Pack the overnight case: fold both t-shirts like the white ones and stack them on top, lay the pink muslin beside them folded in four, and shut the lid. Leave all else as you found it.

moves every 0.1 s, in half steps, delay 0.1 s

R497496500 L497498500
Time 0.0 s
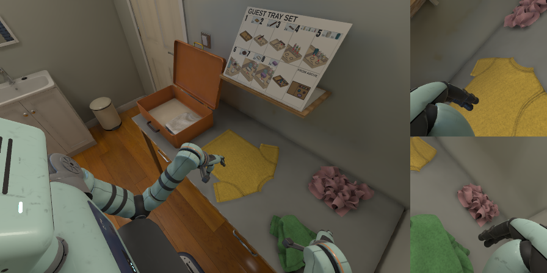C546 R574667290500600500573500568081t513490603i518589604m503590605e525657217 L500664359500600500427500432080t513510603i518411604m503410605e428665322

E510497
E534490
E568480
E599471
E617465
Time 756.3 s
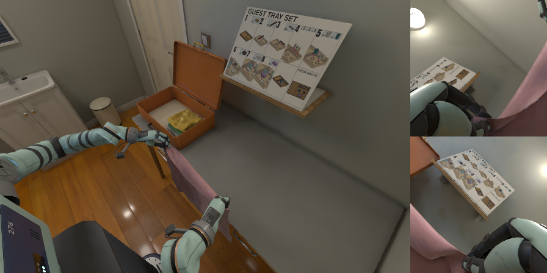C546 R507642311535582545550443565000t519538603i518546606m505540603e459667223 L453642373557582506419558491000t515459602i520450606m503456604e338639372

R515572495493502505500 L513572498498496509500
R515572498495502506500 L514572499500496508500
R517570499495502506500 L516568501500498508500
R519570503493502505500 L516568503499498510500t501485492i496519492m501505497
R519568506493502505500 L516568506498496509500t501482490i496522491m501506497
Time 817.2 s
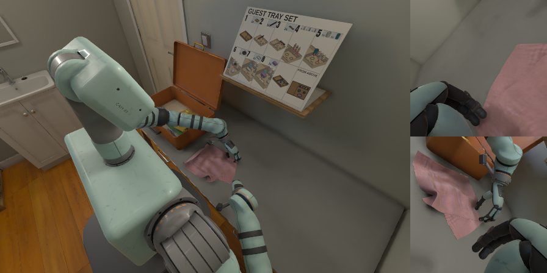C546 R521687344501599510507489599040t513513604i518566605m504566605e528656245 L523705405502600499423502564031t511483604i518439605m503439605e436640422

Lt502498500
hold
Lt502497500i500503500m500503500
Lt502492499i500504499m500503499
Lt503477494i499514496m500508498
Lt505463486i499522492m500512496
Lt505464482i499522491m500512495
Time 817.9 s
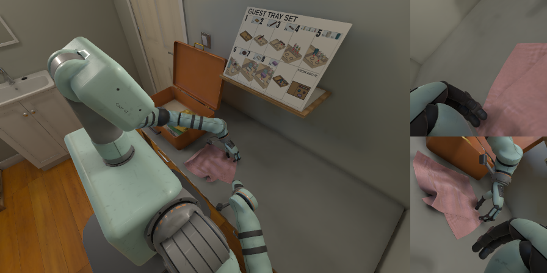C546 R521687345501599510507490599040t513513604i518566605m504566605e528656245 L523705405501600499423501564022t512479604i517445604m504443604e437640422

L497504500t503477487i500515493m500511496
Lt503481491i501514495m500506499
L497502500t503485494i503511497m501504500
Lt503483492i502514495m501505499
Lt502482491i500515494m500507498
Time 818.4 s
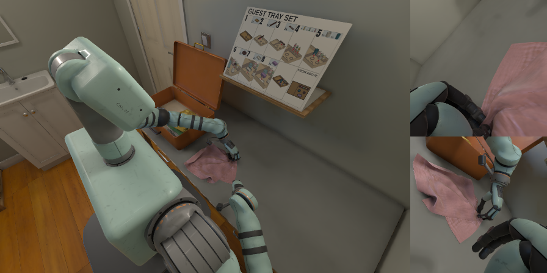C546 R521687345501599510507490599040t513513604i518566605m504566605e528656245 L523705405502600499423502564000t514463601i517452603m503452602e437641422

L497506497t502480489i499516493m500508497
Lt502474485i497519491m500510497
Lt501473484i495519491m501509497
Lt502472483i496521490
Lt503471482i498522489m501508496
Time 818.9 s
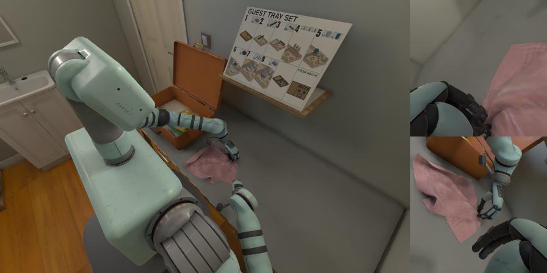C546 R521687345501599510507490599040t513513604i518566605m504566605e528656245 L523705405502600498423503564000t515464601i518453604m503455603e436641422

L499508502i498522488m500509496
Li498522488
Lt503470481i498523488
Lt503469481m500509495
Lm500509495
Li498523487m500510495
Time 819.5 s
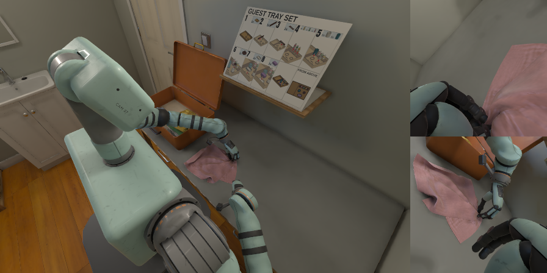C546 R521687345501599510507490599040t513513604i518566605m504566605e528656245 L523705405502600498423503564000t515465602i518454604m504456603e437641422

Lt503468480
Li498524487
L499508502
L497498503
L496484505
L493464505502498501500t504468479i498525486m503509495
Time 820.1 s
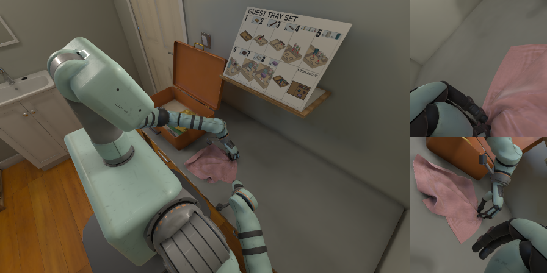C546 R521687345501599510507490599040t513513604i518566605m504566605e528656245 L523704405502600498423502564000t515464603i518454605m502458603e436640423

L489450506503498503500t504467479
L487448509i498527485m502507497
L487448512504500501500
L483452514505498504500t505473481i497529484
L480454517506498505500
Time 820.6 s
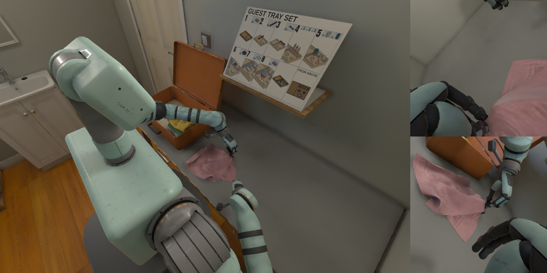C546 R521687345501599510507490599040t513513604i518566605m504566605e528656245 L520693408500600501422499563000t513458601i518452606m504464600e433634428

L479456521506498505500
L475456523505498504500m501503499
L473456525505498504500
L472460526506498505500
L472462526506498505500t505472481
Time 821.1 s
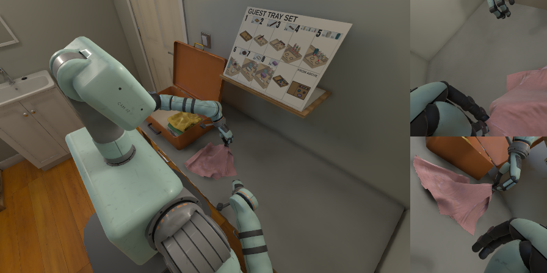C546 R521687345501599510507490599040t513513604i518566605m504566605e528656245 L514682414496600506421493561000t513458601i519452606m504465600e427625434

L472464526503498503500
L471466528502496501500
L471468528i496530483m501503498
L470468529500498500500
L468470531501496498500
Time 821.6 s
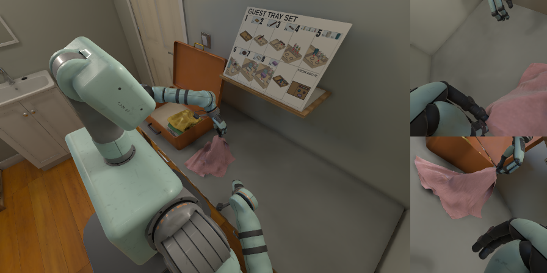C546 R521687345501599510507490599040t513513604i518566605m504566605e528656245 L506672423494599509420489559000t513457601i519452606m504466600e418616438

L467472532
L468474531500496500500t506473481
L475478526
L483486517
L491492508
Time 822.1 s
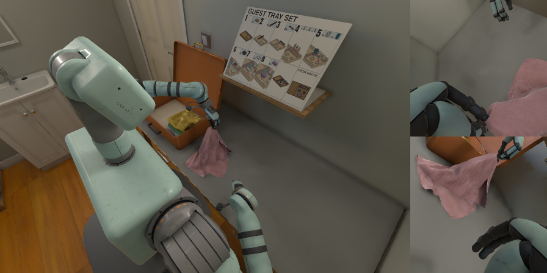C546 R521687345501599510507490599040t513513604i518566605m504566605e528656245 L498666431494599510418490556000t512457601i519453606m504466600e411612439

hold
hold
hold
hold
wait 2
R504496495 L501482493500498497500
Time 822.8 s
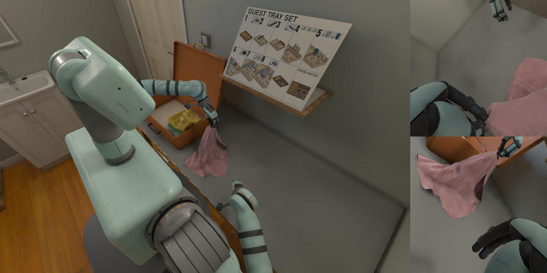C546 R521687345501599510507490599040t513513604i518566605m504566605e528656245 L497665432494599509418490556000t512457601i519453606m504466600e410611439

R512496492 L506466487495498493500
R518494489 L510450479492500491500
R520494489 L511440475491500489500
R522494487 L514436472489500488500
R522494487 L515438473488500487500
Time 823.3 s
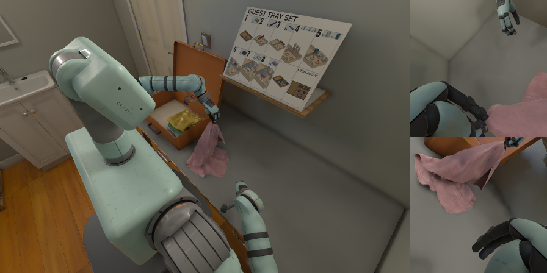C546 R526686342501599510507490599040t513513604i518566605m504566605e531653242 L500652427502600503417500556000t512457601i519453606m504466599e409607440

R522494487 L516440472488500487500
R520494489 L518442470489500488500
R520496489 L519442469489500488500
R519496490 L517444468489500488500
R518496489 L517446468489500488500i495529484m500502500
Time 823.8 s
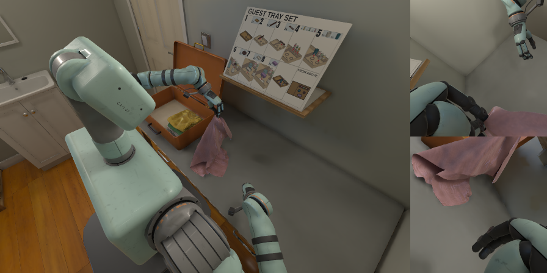C546 R532685340501599510507490599040t513513604i518566605m504566605e534648239 L506637418514599492418516555000t511447596i517465601m504466599e410604440

R516498490 L520448467491500489500t506485489i498516490
R516498490 L523448467492500491500
R517498493 L522452466495500490500m500502499
R510498495 L512470476495498493500
hold
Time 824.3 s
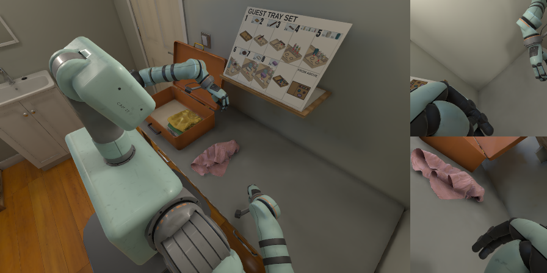C546 R536685338501599510507490599040t513513604i518566605m504566605e536646237 L512625411522597487420526554000t512445595i517466601m504468599e414603441

R498496499 L498496499500500500500
Lt504488491
Lt503493497i500510493m499499501
Lt501498501i500507495m499497502
R495498506500498500500 L496498499t502501503i501504496m498495502
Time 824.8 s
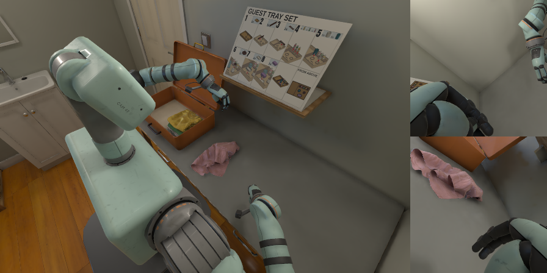C546 R536685338501599510507490599040t513513604i518566605m504566605e536645237 L512625410522597486419526553000t511446595i517466601m504467599e414602441

R487498515500496500500 L494498500500498500500t501510507i503498499m498493503
R481498526498494499500 L489498504502496501500t500524510i504488501m498484505
R476498534497490500500 L483500507502496501500t499524509i505488502m497485505
R473498537497490500500 L481504507502496501500t499523508i504488502m498486504
R473498537498490499500 L478506507500494503500t497519506m498490503
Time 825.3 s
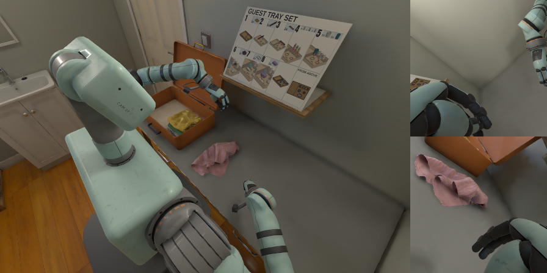C546 R532685344500600509501491600040t513513604i518566605m504566605e538648243 L509625412522597487418525551000t512452601i519458600m502458602e412602441

R473498537498488499500 L476508506t497521505i503492501m499490502
R473500537497488500500 L474508506500496500500t499512503i501495501m500496501
R476500537499490502500 L472510508502494501500t501508501i499495501m501496500
R474500536500490500500 L471512506502494501500i499497502m501498501
R474502536498490499500 L471514506502496501500t502504499i498496501m501496500
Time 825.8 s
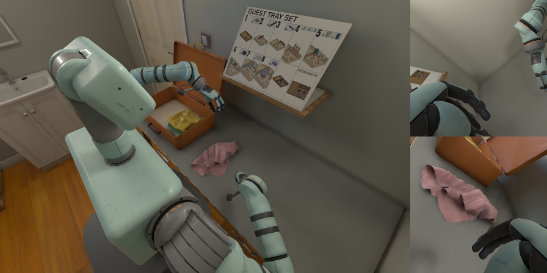C546 R525686355500600507491493599040t513513604i518566605m504566605e540652256 L503628414521597489415523547014t510474607i522447602m502447604e404601440

R474502536497490500500 L468514507500496503500i498498502m501498501
R474502536497490500500 L467516508500494503500i498498501m501498500
R477502536498490499500 L467518508t501501499
R476504534500490500500 L465518507502496501500t501504499i499497500m500496500
R474504533499490502500 L465516507500494503500t501502499m500497500
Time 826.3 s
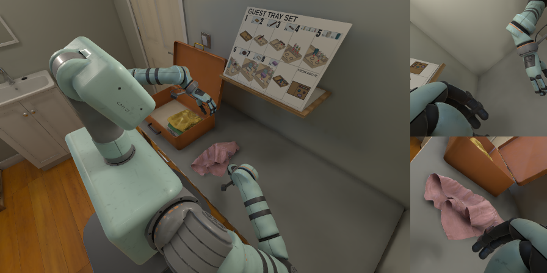C546 R517688366500600504480496598040t513513604i518566605m504566605e540655271 L493634417520598491412522543021t512478605i519443604m503443605e392599438

R477504533499490502500 L464518508500494503500t501504499i499496501m500496500
R477504533498490499500 L462520507500494503500t501509499i499492501m501492500
R474506536498490499500e488506545 L457524507502492504500t501510500i499491501m501491501
R474508539500490500500 L448530511502488504500t500508500m500493500
R473512537500490500500 L444536513502488504500m500497500
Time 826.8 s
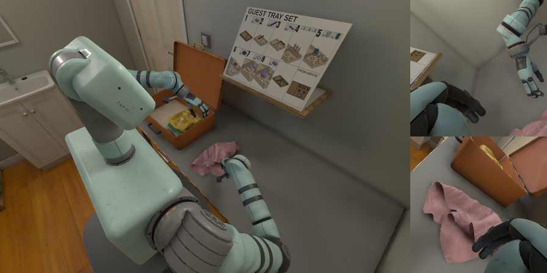C546 R511690376499600503472497596040t513513604i518566605m504566605e538655281 L483640420518598492409519537040t513487605i518434606m504434605e384595434

R473516537500490500500 L441540513503488505500
R477520533500490500500 L444538510503488505500
R482522527500490500500 L449534507502488504500
R487530518500492500500 L461526503502492504500
R492538509 L472516502502494504500
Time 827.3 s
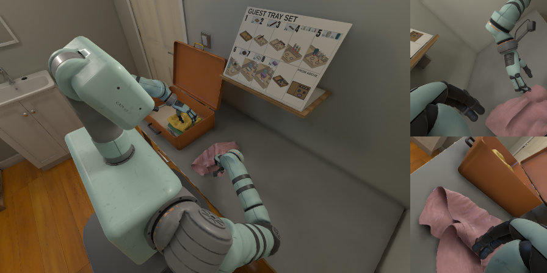C546 R505696385499600501463498593040t513513604i518566605m504566605e535656292 L468651423515599496405515526044t513489605i518432606m504432605e373586428

R496538505501498498500 L482510500500496503500
R499532502 L491504498
R500520497
hold
R500500497 L500496497
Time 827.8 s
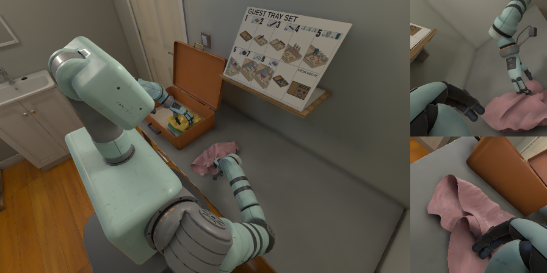C546 R504705386500600502461498592040t513513604i518566605m504566605e532657294 L465654424513599496404514524044t513489605i518432606m504432605e372583426

hold
hold
R500500497
R500502497
hold
R500502497
hold
hold
R500504497
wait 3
Rt500501501
hold
hold
R500506497t500501500i500499500m500499500
Rt501516497i500490498m500495499
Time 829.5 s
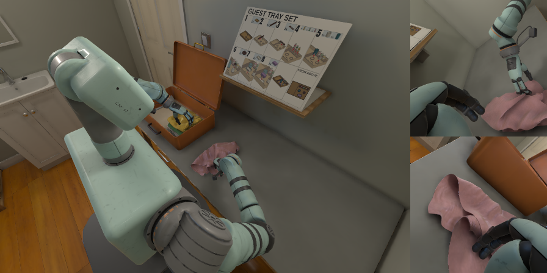C546 R504705387500600501461499592040t512513605i518565605m504566605e532657294 L464654424513599497404514524044t513489605i518432606m504432605e372583426

Rt503531490i500480495m500490497
Rt505542482i499474491m500486496
R500504500t504533484i499480492m500487496
Rt502517492i500487495m500490498
R500498497t502511496i500489497m500496500
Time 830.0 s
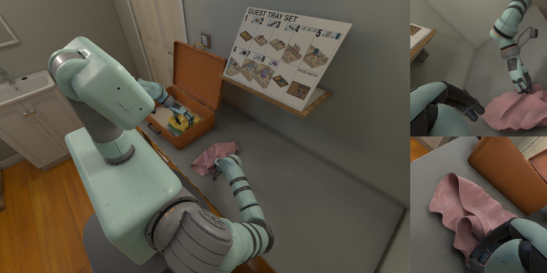C546 R504706387500600502461498592000t514539598i516549601m504551601e531657294 L465654424513599496404514524044t513489605i518432606m504432605e372582426

R500500497t501506499i500492499m500499501
Rt500505500m500498501
Rt500504500i500493499 L500498497
Rt501506498i500492498m500497500
Rt503518490i499484493m500492497
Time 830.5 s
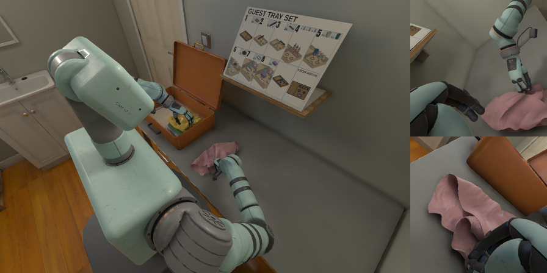C546 R504706387499600502461498592000t514538600i517548604m503550603e531657294 L464654424513599497404514524044t513489605i518432606m504432605e372583426

R500506497t504523486i499481490m501491496
R501506498t505525484i500479489m501491496
Rt506525484i502479489
Rt505521486i500480490m500492497
Rt505521487i499483491m500492497
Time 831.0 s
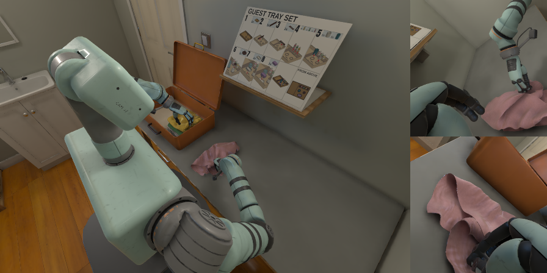C546 R504706387499600502461498592000t512543598i517542602m504546602e531657295 L464654424513599496404514524044t513489605i518432606m504432605e372583426

Rt501490506i500508504m499504503
Rt502493506i501510504m500500503
Rt502495505
Rt502498503m500498502
Rt502501501m500502501
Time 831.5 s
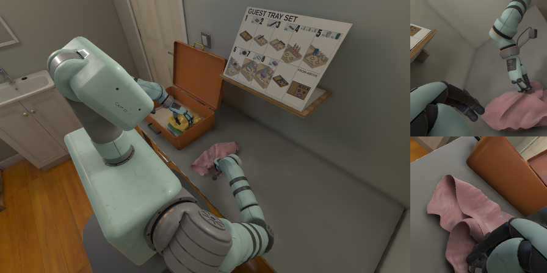C546 R504705387500600502461498592000t511540603i518547605m504546605e531657295 L464654424513599497404514524044t513489605i518432606m504432605e372583426

R501498498500500500500t503510496i499493498m500497499
Rt505524486i499483492m500492495
Rt507534475i498475486m501487492
Rt507531477
Rt506523482i497483490m502490495
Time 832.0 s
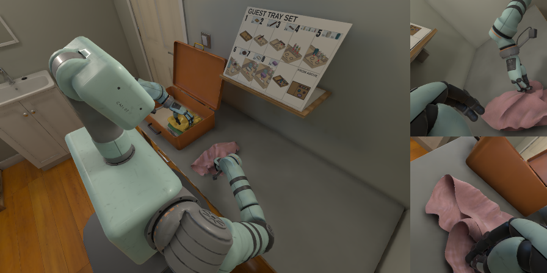C546 R504705387499600502461498592000t511555596i518538601m502539601e531657295 L465654424513599496404514524044t513489605i518432606m504432605e372582426

Rt506511491i499489494m501498499
R500496497t506509493i499491495m500499500
R500490497t503499501i500496499m500502502
R501484496502500501500t501481510i501506503m499509505
R500480494t500472512i501513505m499513506
